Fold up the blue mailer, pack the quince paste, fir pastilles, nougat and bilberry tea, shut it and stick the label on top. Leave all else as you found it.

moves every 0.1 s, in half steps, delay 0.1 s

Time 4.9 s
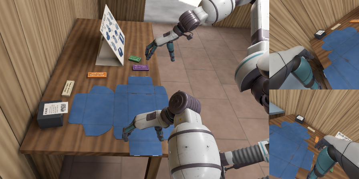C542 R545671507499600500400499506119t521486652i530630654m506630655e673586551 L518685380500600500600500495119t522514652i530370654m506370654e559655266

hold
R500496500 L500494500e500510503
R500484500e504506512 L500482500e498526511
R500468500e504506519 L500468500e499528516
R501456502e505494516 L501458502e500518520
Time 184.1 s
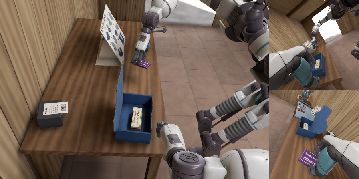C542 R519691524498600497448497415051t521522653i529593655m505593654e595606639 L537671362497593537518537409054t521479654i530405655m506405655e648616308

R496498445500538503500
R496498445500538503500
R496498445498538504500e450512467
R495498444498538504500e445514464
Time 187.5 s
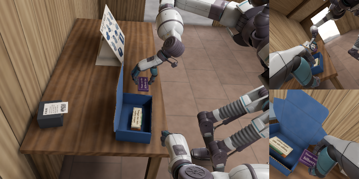C542 R522689473493600500400493501051t521522653i529593655m505593654e559612586 L540671351497593537516537408054t521479654i530405655m506405655e651616294

B485536492
B485537492
B484537492
B484537491
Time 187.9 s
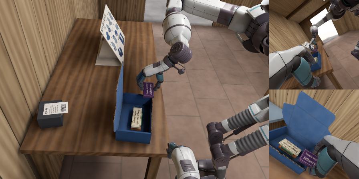C542 R528689460493600500400493503051t521522653i529593655m505593654e568612573 L544671338498593537514537408054t521479654i530405655m506405655e653616279

B484537491
B485536492
B485534493
B486532493
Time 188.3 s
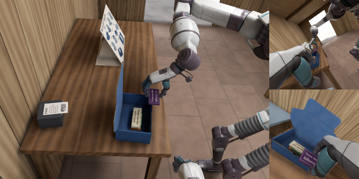C542 R535689448493600500400493506051t521522653i529593655m505593654e577612559 L547671325499593537511537408054t521479654i530405655m506405655e655616264

B488529494
B489525494
B491521495
B492518496
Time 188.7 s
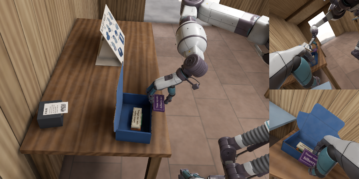C542 R540689438493600501401493508051t521522653i529593655m505593654e584612548 L550671315500593537510537408054t521479654i530405655m506405655e656615251

B494514497
B496509498
hold
hold
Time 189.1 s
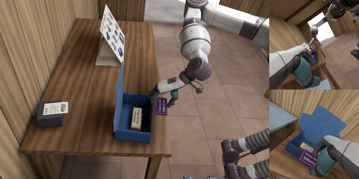C542 R542689433493600501401493509051t521522653i529593655m505593654e588612543 L551671309500593537509537407054t521479654i530405655m506405655e657616245

hold
hold
hold
hold
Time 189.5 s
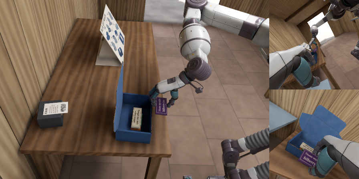C542 R542689433493600500401493509051t521522653i529593655m505593654e588612543 L551671310500593537509537407054t521479654i530405655m506405655e657616245

hold
hold
R458500497
R417500492e486496481
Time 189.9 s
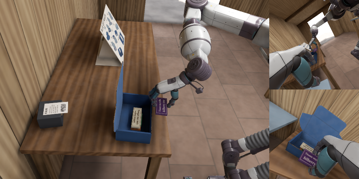C542 R542689433493600500401493509051t521522653i529593655m505593654e588612543 L551671310500593537509537407054t521479654i530405655m506405655e657616245

R400504490e482498476
R402510489e481502474
R417524492500500500500e482510476
R438542497
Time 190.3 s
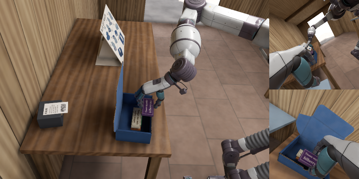C542 R523690431494600501401494509051t521522653i529593655m505593654e584612538 L551671310500593537509537407054t521479654i530405655m506405655e657615245

R460556500499500498500
R476558501
R488546501e496526491
R496532501500500500500e498510497
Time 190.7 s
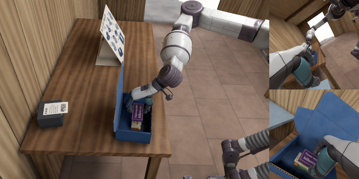C542 R513701431496600501400496509051t521522653i529593655m505593654e581618534 L551671310500593537509537407054t521479654i530405655m506405655e657616245

R500524500499500498500
R500522500t501526494i500482496m501490497
Rt500509499i500494499m500497499
Rt500499500i500501500m500501500
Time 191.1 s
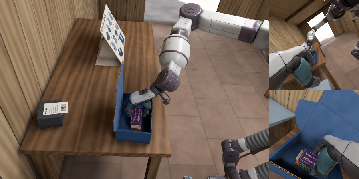C542 R513707431496600500400496509051t521522653i529593655m506593654e581621533 L551671310500593537509537407054t521479654i530405655m506405655e657616245

R500502500
Ri500501500m500501500
Rt500501500i500501500m500501500
Rt500498500i500503500m500503500
Rt501494500i500506500m500507500
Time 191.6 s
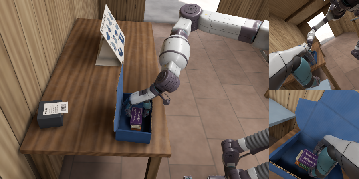C542 R513707431496600500400496509056t520519653i529596655m505596654e581621533 L551671310500593537509537407054t521479654i530405655m506405655e657616245

Rt501490500i500509500m500510500
Rt501493500m500507500
Rt500497500i500503500m500502500
hold
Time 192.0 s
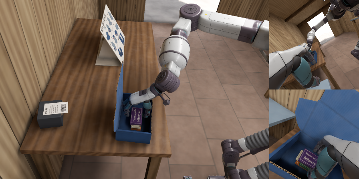C542 R512707431496600500400496509072t521512653i529604655m505604654e581621533 L551671310500593537509537407054t521479654i530405655m506405655e657616245

Rt500501500
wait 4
R500498500
hold
hold
hold
R504472502501500502500 L471500534500502500500
R510440503501498504500t500502500i501499500m500498500e507466512 L444500569
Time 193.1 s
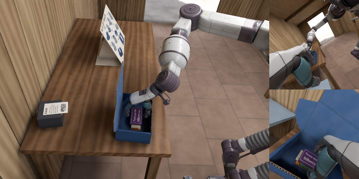C542 R513707431496600500400496509072t521512653i529604655m505604654e581621533 L551671310500593537509537407054t521479654i530405655m506405655e657616245

R514420509499494506500t500505500i501495500m500495500e518452531 L431502584500504500500
R521418522498486504500e533454548 L431500584
R519434538496476505500t500505500i500495500m500495500e552464569 L434496585500504503500
R512456553495468506500t500504500i500495500m500495500e566478581 L435496584
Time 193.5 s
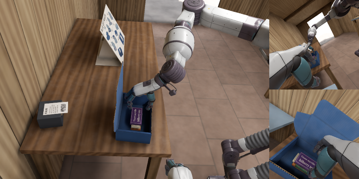C542 R516692433492600500400492503065t521515653i530600655m505600654e585613539 L538672326502593537507537407054t521479654i530405655m506405655e640623249

R507476562494464505500t500504500e575492586 L434500585501502502500
R502482563492462506500t500503500m500499500e580494583 L431500582501502502500
R501486562492462506500t501513499i499491499m500496499e579494576 L431502582500504503500
R503484560492462506500t500501500i499500500m501500500e575488564 L431498582500504503500e414516549
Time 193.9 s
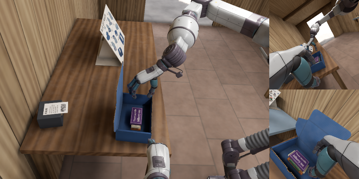C542 R517685445488599494403487478056t522520653i530596655m505596654e600610556 L523672344502593537504537407054t521479654i530405655m506405655e621629256

R504486562492462503500i500502500 L434500582e417514552
R502482563492462503500 L439498576501502502500e428512551
R502486559492466503500m500501500 L463504548
R500486553492470506500
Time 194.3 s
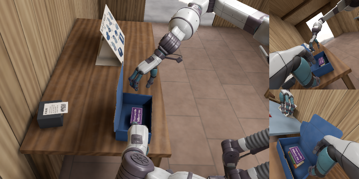C542 R518681458487598486414482452053t522522653i530595655m506595654e615606568 L509671362503593537501537407054t521479654i530405655m506405655e603633268

R503488548494470505500
R501486544495472504500e534506522
R498486544495474504500e531540522 L500500500
R498492551494472502500e536568525
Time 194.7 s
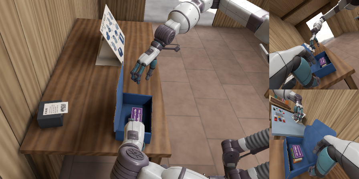C542 R519677468487597479428476435055t522521653i530596655m506596654e624603573 L508671363502593538501538407054t521479654i530405655m506405655e602633269

R499488556494466505500
R500484557492464506500
R502486559494464505500
R500484560494462505500
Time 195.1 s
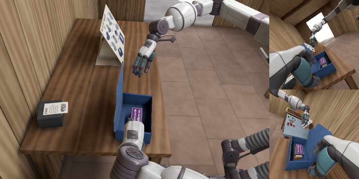C542 R519674479488595473446471421055t522521653i530596655m506596654e630616577 L507672364502593538501538407054t521479654i530405655m506405655e601633269

R500484560494462505500
R500486560492462503500
R501486562492462503500
R499490546495472504500
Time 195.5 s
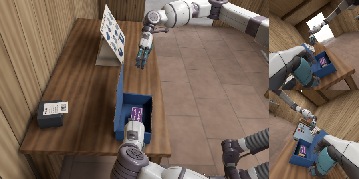C542 R520670492492594465471465411055t522521653i530596655m506596654e631623577 L507672364502593538501538407054t521479654i530405655m506405655e601633269

R499496518498486501500
R500500503
hold
hold
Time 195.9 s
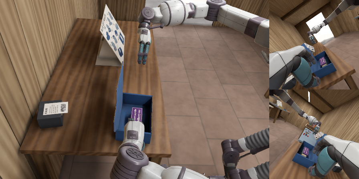C542 R520669497495592462484462409055t522521653i530596655m506596654e628624576 L507672364502593538501538407054t521479654i530405655m506405655e601633269

hold
hold
R500502500
R500502500
hold
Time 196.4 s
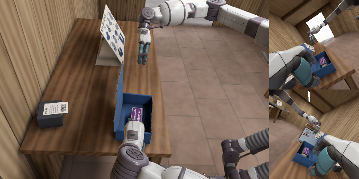C542 R520669498495593463484462409055t522521653i530596655m506596654e628624576 L507672364502593538501538407054t521479654i530405655m506405655e601633269

hold
R485500494506488508500 L490498510497512510500t500497500i500503500m500503500
R471498484510476517500 L479496518493522518500t500495499m500502499
R462498479510472520500e444494469 L471498524491526522500t501490499i500505499m500503499
R463500480512472519500e450490470 L471498524491526522500t500499500i500501500m500501500
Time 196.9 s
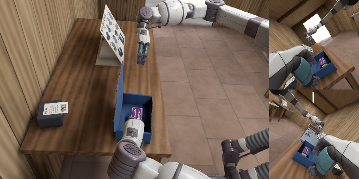C542 R517669496492594466494465406055t522521653i530596655m506596654e624625573 L505671366499593536491535407050t521477653i530407655m506406655e598633272

R466496481513470520500e448490467 L475494524491526522500t500502500
R468496481513470520500 L477494522492526523500
R467496480511472522500 L475496524492526523500
R467498480511472522500 L475498524491526522500t500501500e465486534
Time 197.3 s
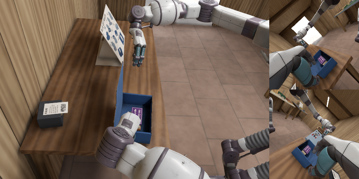C542 R509668492485594471520474406055t522521653i530596655m506596654e612623566 L499671370490594531467527409047t521475653i530408655m506407655e589633280

R466498481513472520500 L475498524491526522500
R466498481513472520500 L475496524491526522500
R466498481513472520500 L476498525491526522500
R467498480513472520500 L476498525491526522500
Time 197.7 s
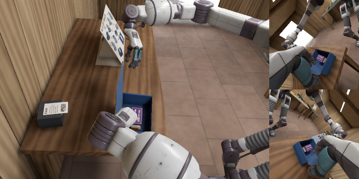C542 R501668488476594475543487411055t522521653i530596655m506596654e603622559 L493670376480594529446514417048t521476653i530408655m506407655e582631287

R468502471513472520500e464486465 L478504534491524522500
R471508462512474519500e466488465 L481508544493522520500
R484516452507482512500e474496472 L488518551495514514500
R494524445502492506500 L496524555
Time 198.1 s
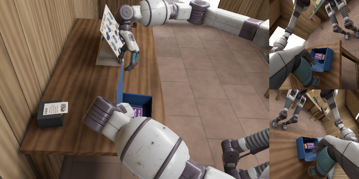C542 R494669482467591477562502421055t522521653i530596655m506596654e595620551 L488671383471591529430500428048t521476653i530408655m506407655e576630295

R500528440502498503500 L503528558498502501500e485508526
R504526445t500502500i500498500m500499500 L504524552e487506522
R506516468t500503500 L502512533
R504506492499502498500t500511499i500493500m500497500 L503506510t500499500i500502500m500502500
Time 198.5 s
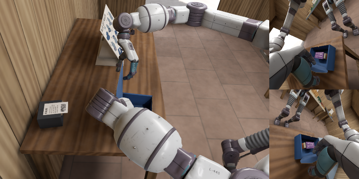C542 R493674470465591477565506424054t522521653i530595655m506596654e591622547 L488676395470591528428497430048t521476653i530408655m506407655e572632301

R505498504t500501500i500499500m500499500 L502498499t500497500i500503500m500501500
R506498505t500502500i500497500m500496500 L504500495t501490499i500507499m500504499
R504500505t500500501i500497500m500495500 L504500495t502479496i500513497m500507498
R502500506498502501500t500503500i500495500 L504500495t502476494i500515496m500509497
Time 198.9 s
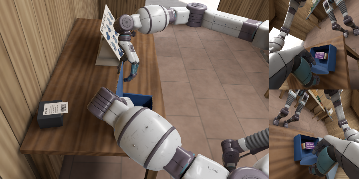C542 R494675469465591477564505423046t521526653i530592655m506593654e592623547 L488677396469591528428497430042t522473653i530411655m506409654e572632301

R504500505t500504500i500495500m500495500 L504500495502498499500t499505501i500499501m500499501
R505500506499502498500t500505500i500495500m500495500 L504500495t499504501i500497501m500500501
R506498505499504498500i500496500 L502498496t501492498i500504499m500504499
R508500504499506498500t500503500m500499500 L502500496t503476492i500516495m500510497
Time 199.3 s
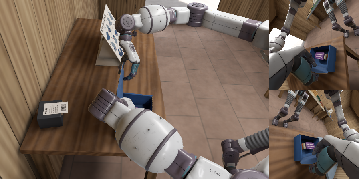C542 R495675470465591477563504422036t521530653i530585655m506587654e593623549 L489677395470591528429498430029t521464652i530418654m506412654e573633300

R509500506496508498500t501515496i500490497m500496498 L506500495500496500500t502480494i500513497
R511500504496508498500t502525492i500484495m500493497 L509498496502494499500i500507498
R511498504496506498500t503530489i499481494m500490497 L512498496503492498500t501489496i500505498m500510497
R510498503496508498500t502517494i499490497m500492498 L514498495503490498500t501487495i500506498
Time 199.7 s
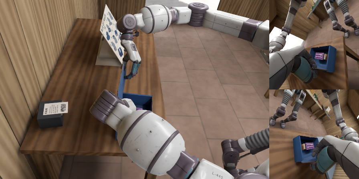C542 R497675471465591477559502419016t522543650i530575652m506583653e596624552 L490677394469591528430499428007t523450648i530430650m506415653e574633298

R513498500495514496500t502512496i500491497m500488496 L516500495505486496500t502484494i500510497m501514496
R519498498494522495500t502512495i500490496m500488496e524498525 L517500500505482494500t503484494i499510497
R522496496490528493500t503515495i500488496m500486496e534500532 L520498503508476491500t504483494i499511497m500513497
R524494492487532492500t503516494i500488496e539502536 L522496506511470492500t504482493i499512496m500512497
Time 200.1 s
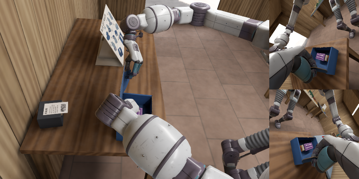C542 R500675471465591477550497414003t521551648i530568650m506580653e599624555 L493677394470591528437503422003t521448648i530432651m507419653e578634294

R522498489487534492500t504517494m500486496 L523498510513466490500t505481493m500512497
R518498484487534492500t504519493i500487495m501486495 L521500512513466490500t505480492i500514495m500512496e529504466
R514496482486534491500i499487495 L518498514513466490500t505479491i500514494
R513496480484534492500t503520492i499486494m501487495 L516498518513466490500t505479491i500516494m500511496
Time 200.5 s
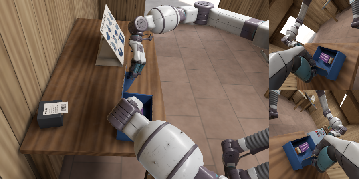C542 R504674468466591478528487405000t522551649i530567651m506576654e607625562 L498676396469591528458513410000t521448649i529432652m506423654e584635286

R510498477485534494500t503521492i499485494 L514498522514466489500
R508498477487534492500e523496518 L512500523514466489500
R504498475487532492500t502522491i499483493e518488514 L510500523513466490500t504477490i499517492m501508497
R502498476487532492500i498482492m500491496e513486510 L506500525513468490500
